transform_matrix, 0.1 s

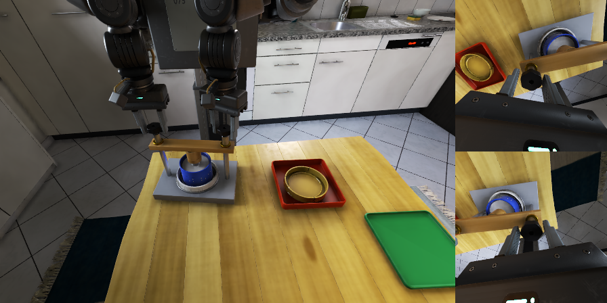R 403 -126 996, 0 1 -100, 3 -100 0, 47. L 417 73 995, 0 0 -100, -51 -86 0, 47. Base. Camera 871 103 1324, -75 -4 -66, -3 100 -3
right matrix: 0.999 0.035 0.003 0.403 0.035 -0.999 0.005 -0.126 0.003 -0.005 -1.000 0.996; gripper: 0.047
left matrix: 0.860 -0.510 0.003 0.417 -0.510 -0.860 0.002 0.073 0.002 -0.004 -1.000 0.995; gripper: 0.047
base: 0.000 0.000 0.000

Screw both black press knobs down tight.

right matrix: 1.000 0.031 0.003 0.403 0.031 -1.000 0.005 -0.126 0.003 -0.005 -1.000 0.997; gripper: 0.031
left matrix: 0.861 -0.509 0.005 0.416 -0.509 -0.861 0.002 0.073 0.003 -0.004 -1.000 0.996; gripper: 0.031
